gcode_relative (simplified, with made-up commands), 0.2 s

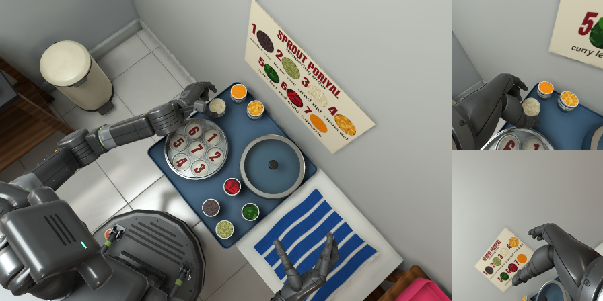R 375 -399 299, 82 56 13, 53 -82 23, 96, tips 15 -12 123, 21 106 124, 4 106 125, -13 107 122, -28 104 102. L 648 -24 100, 29 -52 -80, -87 -49 1, 44, tips 15 -7 124, 15 -87 125, 6 -43 74, -10 -40 67, -21 -39 59. Camera 322 -226 1064, 21 10 -97, 46 -89 1

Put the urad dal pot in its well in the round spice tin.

T2 G91 G1 X0.9 Y-1.4 Z-2.7 A1.1 B0.1 C0.1 S43.9
